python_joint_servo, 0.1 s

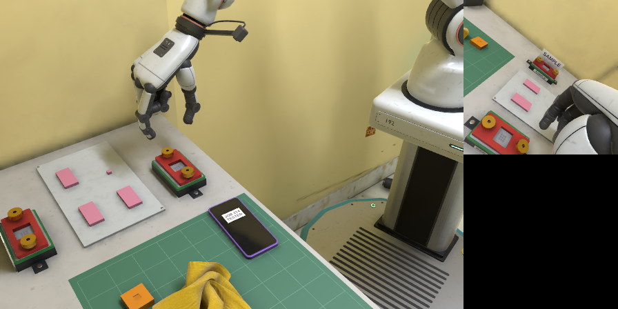R joints 46 25 105 41 32 -83, 558 -386 907, 0 0 -100, 98 -20 0, 46, tips 21 20 174, 21 113 176, 9 62 105, -14 57 94, -30 55 84. Torso joints 503. Camera 1086 258 1449, -60 -53 -60, -66 75 0
arm.servo_j([0.811, 0.428, 1.831, 0.716, 0.554, -1.451])
arm.gripper.move(0.046)
arm.move_thumb(0.021, 0.020, 0.174)
arm.move_index(0.021, 0.113, 0.176)
arm.move_middle(0.009, 0.062, 0.105)
arm.move_ring(-0.014, 0.057, 0.094)
arm.move_little(-0.030, 0.055, 0.084)
torso.move(0.503)

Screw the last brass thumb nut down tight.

arm.servo_j([0.832, 0.347, 1.839, 0.593, 0.624, -1.356])
arm.gripper.move(0.050)
arm.move_thumb(0.021, 0.017, 0.176)
arm.move_index(0.021, 0.117, 0.179)
arm.move_little(-0.030, 0.056, 0.084)
